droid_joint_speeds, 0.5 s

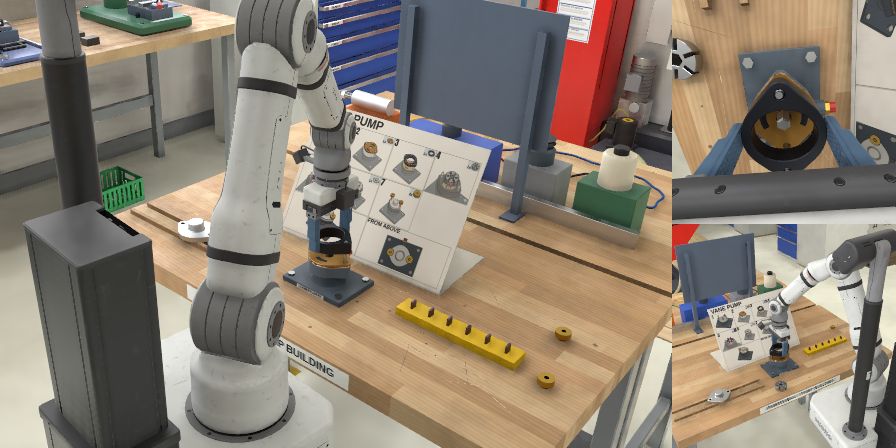R joints -28 17 120 0 43 -67, 439 205 955, 0 0 -100, 100 10 0, 80. Torso joints 481. Base. Camera -474 -720 1675, 63 62 -47, 72 -70 3

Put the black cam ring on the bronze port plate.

[0.00, 0.04, 0.02, 0.00, -0.06, 0.00, 0.37, 0.000, 0.000, 0.000, 0.000]
